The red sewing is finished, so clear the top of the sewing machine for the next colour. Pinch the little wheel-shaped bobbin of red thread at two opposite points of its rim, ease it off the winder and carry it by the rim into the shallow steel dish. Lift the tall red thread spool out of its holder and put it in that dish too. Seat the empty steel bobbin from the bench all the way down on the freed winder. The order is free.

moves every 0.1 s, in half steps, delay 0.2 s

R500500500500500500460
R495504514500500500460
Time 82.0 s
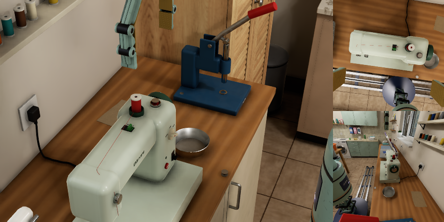C536 R486655515500600500541500591176e594522515

R487508536500500500460
R479522560500500500460
R475538574500500500460
R473556578500500500460
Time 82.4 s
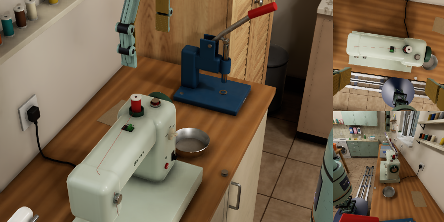C536 R485656518500600500541500591159e593522516

R475572574502500501460
R478584564503500502460
R484592551504500501460
R488594539504500501460
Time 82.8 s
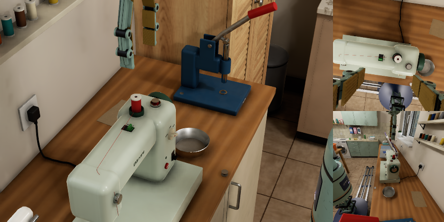C536 R479669536501600498541501591101e581525521

R489592527503500502469
R495574516
R498548509
R502526501
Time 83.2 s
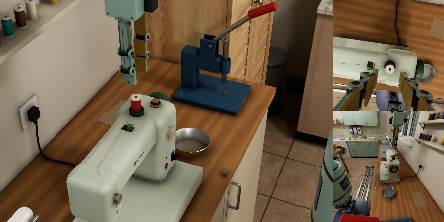C536 R476687543501600498541501591050e567531526

R500510500503500502500
R500500500
R500498500
hold
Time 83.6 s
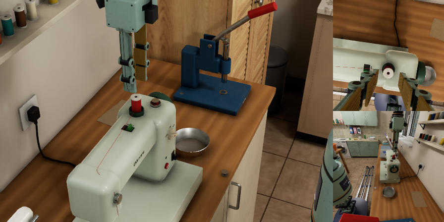C536 R476694544500600500541500591048e564532527

R498516499
R500536500
R500554500
R500562500
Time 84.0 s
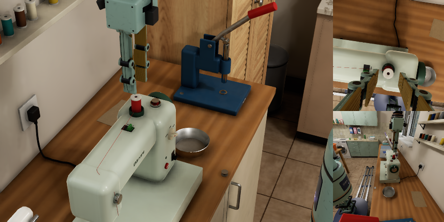C536 R476696544500600500540500591048e563532527

R501552498
R500534500
R500516500
hold
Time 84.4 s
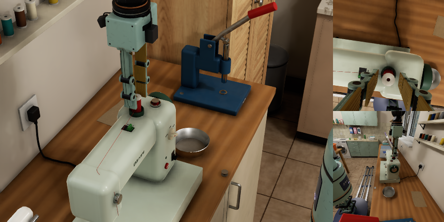C536 R476707544500600500540500591048e555536529

R500500500
hold
R500500500500500500460
R500500500500500500460
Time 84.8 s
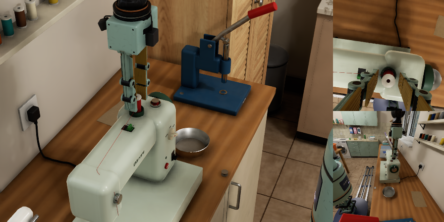C536 R476709544500600500540500591048e554537529

R500500500500500500460
R500500500500500500460
R500500500500500500466
hold
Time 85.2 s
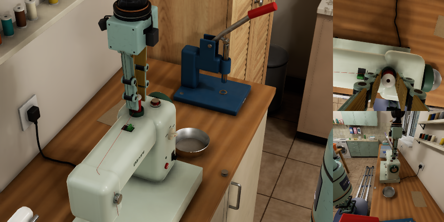C536 R476709544500600500540500591034e554537529

hold
R500490500
R500474500
R500464500
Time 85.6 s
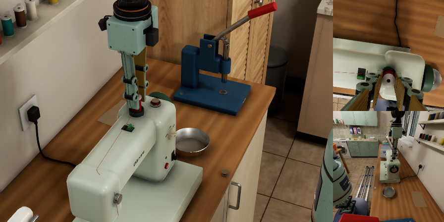C536 R476709544500600500540500591027e554537529

R500466500
R500478500
hold
hold
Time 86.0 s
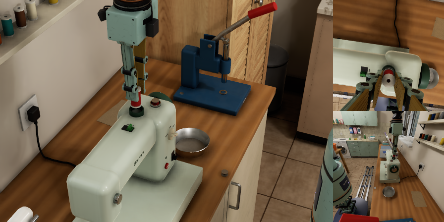C536 R476702544500600500540500591027e559534528

hold
hold
B500499500
B500493500
B500483500
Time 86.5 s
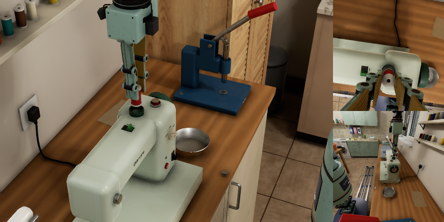C536 R476701544500600500540500591027e559534528

B500471500
B500460500
B500451500
B500444500
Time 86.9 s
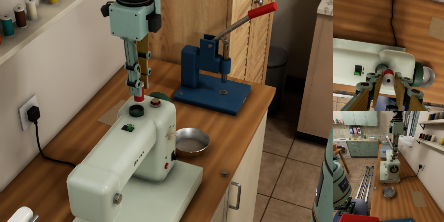C536 R478701548500600501540499591027e562534534

B500440500
B500438501
B500438501
B500440500
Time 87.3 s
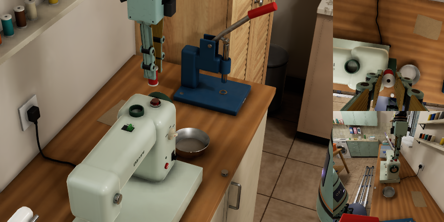C536 R488701571500600500541500591027e571534555

B500444500
R498500499 B500451500
B500460500
B500470500
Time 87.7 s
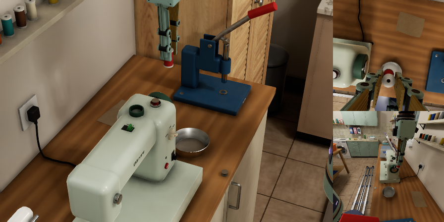C536 R499701594500600500540500591027e582534578

B500481500
hold
hold
hold
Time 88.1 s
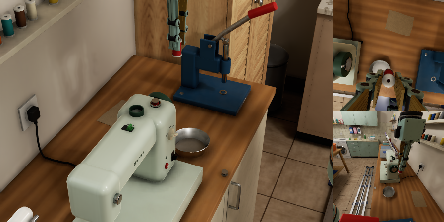C536 R504701606500600499540501591027e587534591

R504518488 B500499500
R508540476
R509570466499500502500
R509590462
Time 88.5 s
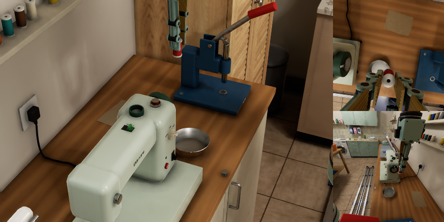C536 R504702606500600500540500592027e586535591

R511602463
R513604464
R510604467
R509606472
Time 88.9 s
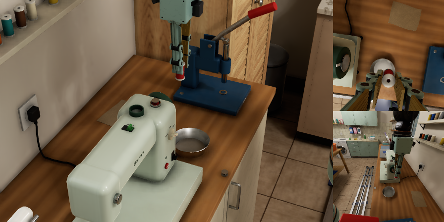C536 R506718600500600500540500591027e575540589

R506608479
R504608488
R501602496
R501592498
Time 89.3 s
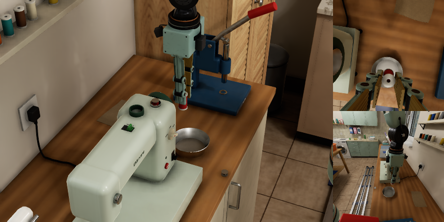C536 R508741593501600500540500591027e558552588

R500568500
R500542500
R503518500
hold
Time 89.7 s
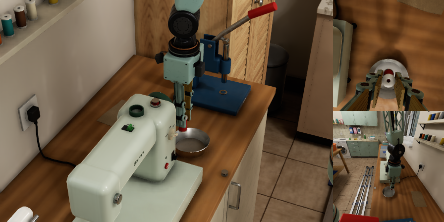C536 R509763592500600499540500592027e542565589

hold
hold
R498522499
R501544498
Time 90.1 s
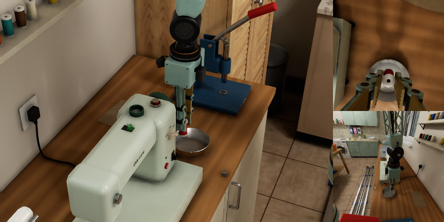C536 R509766592500600500540501591027e540567589

R501552498
R501544498
R500530500
R500520500
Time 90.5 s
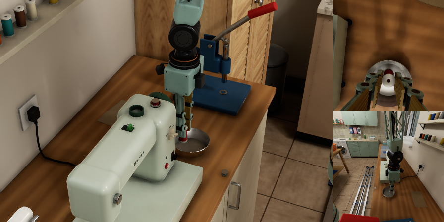C536 R509773592500600499540500591027e535573590

R503508500
hold
hold
hold
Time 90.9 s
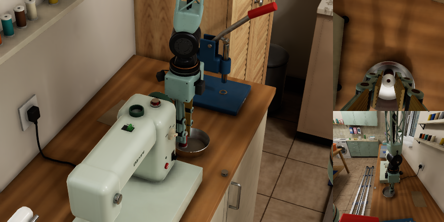C536 R509777591500600499540501592027e531577590

R499500502500500500511
R500500500
hold
hold
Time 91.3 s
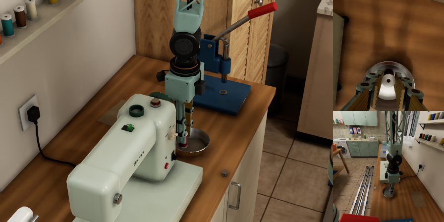C536 R509778592500600500540501592028e531577590

R500488500
R500466500
R500438500
R499412502
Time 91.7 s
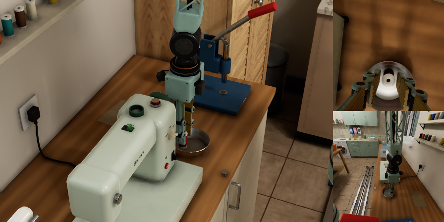C536 R509777591500600500540501592038e532576590

R500398500
R500390500
R497390498
R493390492500502497500
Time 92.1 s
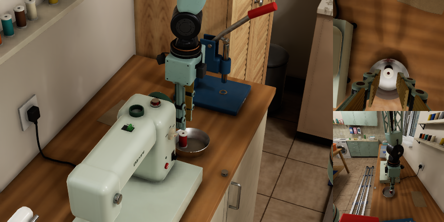C536 R509763592499600500540501592038e545563589

R491392485
R487394477
R481396465
R474402455
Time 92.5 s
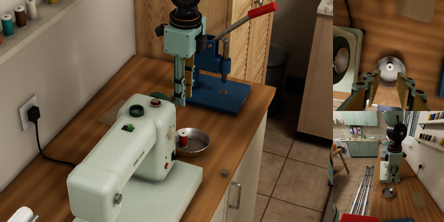C536 R508736590499600500541501591038e564547586

R467410444
R461422432
R456436420
R452454412
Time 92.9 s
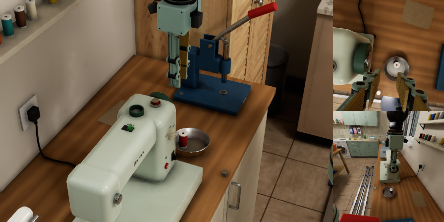C536 R503715581499600500541500591038e578538580

R450478411
R452504412
R461528429
R476540459
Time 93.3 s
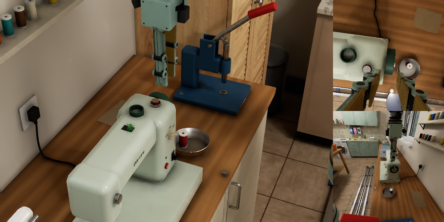C536 R494704564500600501541499591038e579538571

R491540483
R498532493
R500520497
hold
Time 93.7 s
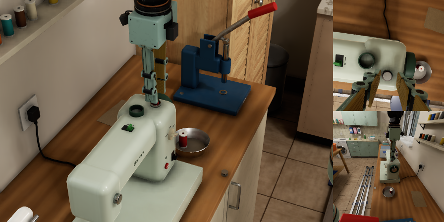C536 R488711554501600501541499591038e571543565

hold
R500500500
hold
R500500500500500500462
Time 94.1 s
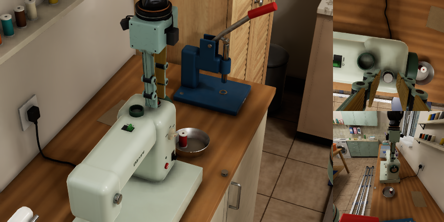C536 R488714553500600500541500591038e569544566

hold
hold
hold
hold
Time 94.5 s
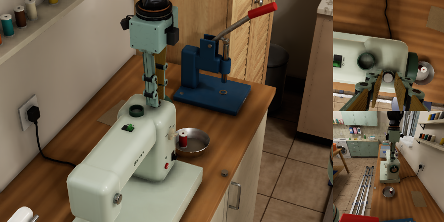C536 R489714553500600500541500591023e569544566

hold
R500494500
R500484500
R500478500
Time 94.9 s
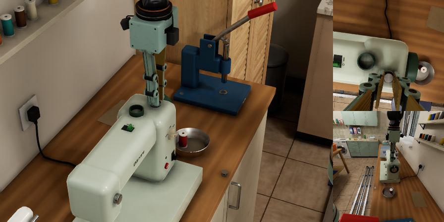C536 R489714553500600500541500591019e569544566

R500478500
R500484500
hold
hold
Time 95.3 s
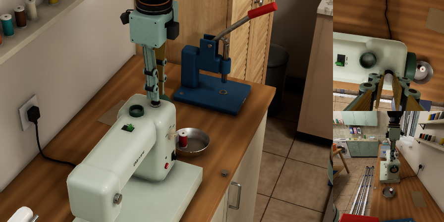C536 R488709553500600500541500591019e572542566

hold
R515498517
R532496537
R550496559
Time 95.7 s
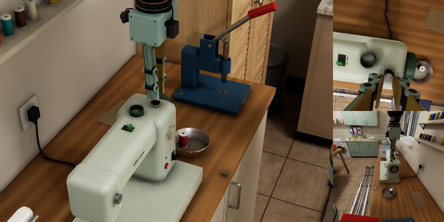C536 R489709553500600500541500591019e572542566

R562502573
R567520577
R565536573
R555556566
